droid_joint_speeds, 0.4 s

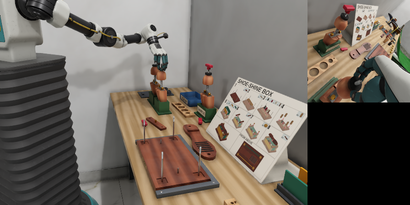R joints 59 5 33 -32 -105 108, 574 -387 259, 0 1 -100, -46 -89 0, 26, tips 15 25 124, 24 68 126, 6 65 125, -10 43 56, -22 41 51. Torso joints 453. Base. Camera -636 -1089 536, 80 50 -33, 53 -85 -1

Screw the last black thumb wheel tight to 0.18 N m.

[-0.01, 0.00, 0.01, 0.00, 0.00, 0.01, 0.62, -0.006, -0.039, 0.006, 0.003, 0.032, 0.003, 0.000, 0.025, 0.004, 0.001, -0.006, 0.004, 0.000, 0.000, 0.000, 0.000, 0.000, 0.000, 0.000]
